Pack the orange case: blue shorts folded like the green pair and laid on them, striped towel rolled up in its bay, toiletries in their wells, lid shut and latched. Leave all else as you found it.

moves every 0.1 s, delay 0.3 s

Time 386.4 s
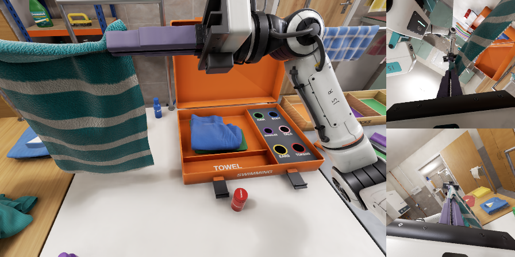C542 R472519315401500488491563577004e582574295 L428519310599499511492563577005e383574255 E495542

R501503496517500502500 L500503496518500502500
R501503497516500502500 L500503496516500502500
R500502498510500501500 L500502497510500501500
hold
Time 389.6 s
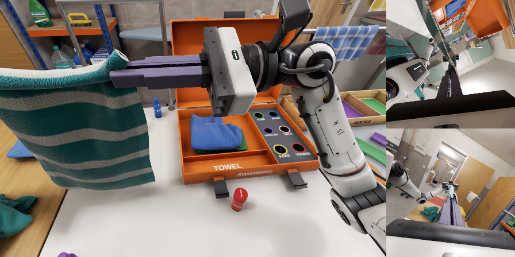C542 R474527306401501489490463593004e583584288 L430527301599500511490463593005e387583251 E495542

R502506494518500502500 L501505494518500502500e502505496
R502505494518500502500 L501505494519500503500e504505498
R502505494519500502500 L502506494519500503500e500504493
R502505494519500502500 L502506494519501502500e502505493
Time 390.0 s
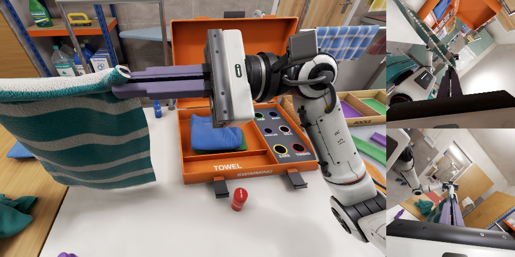C542 R475529304401501489491438578004e583587286 L430529298599500511491439578005e388586248 E495542

R502505494519500502500 L501505494519501502500e502505493
R502506494519500502500 L502506494518500502500e500504491
R502506494518500502500 L501506494518500502500e503506496
R502506495518500502500 L501506494519500502500e505507498
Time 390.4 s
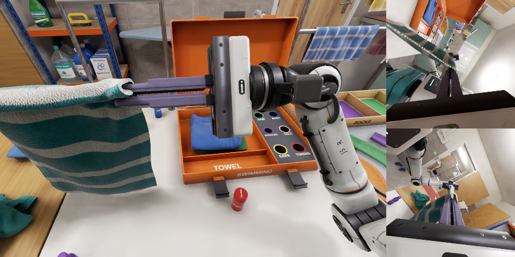C542 R475532301401500489493420560004e584589283 L431532296599501511494421560005e389588246 E495542

R501506496519500502500 L502506495519500502500e502504494
R501507496519500502500 L501506496518500502500e503504495
R501507496518500502500 L500507497519500502500e502504495
R501508498518500502500 L501508498519500503500e500504493
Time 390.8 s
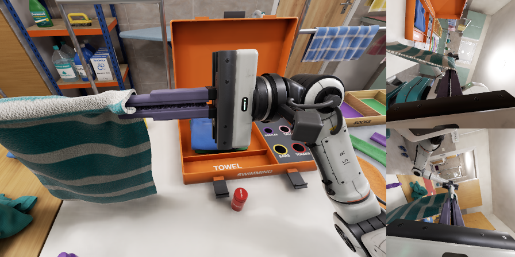C542 R476534298401500490496405532004e584592280 L432534293599500511497405532005e391591243 E495542

R501508499518500502500 L500509499517500502500e499502491
R500510502512500501500 L499510503512500501500e497501490
R499511507506500500500 L499512507506500501500e499501495
R499514513503500500500 L499513512503500501500e503502502
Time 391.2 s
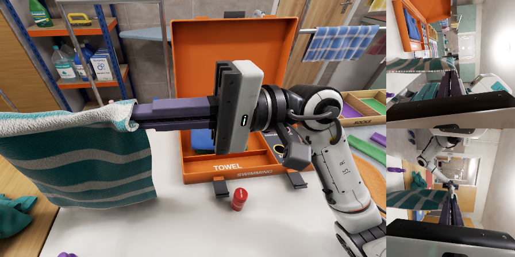C542 R477538297401500490500400504004e584595277 L432538291599500511500400504005e391593240 E495542

R498515516503500500500 L499515516503500501500e505502506
R498516519503500500500 L498516519503500501500
R498517521503500500500 L497517521503500500500
R498517521503500500500 L497517521503499500500
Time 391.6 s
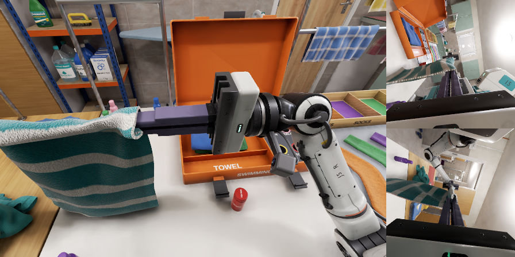C542 R477543300401500489501400491004e584597274 L432543295599500511501400492005e391594238 E495542

R498516520503501500500 L498516520503499501500
R498516518502501499500 L498516518501500502500
R498517516500500497500 L498516517499500503500
R498516516499500496500 L498516516499499504500e492493501
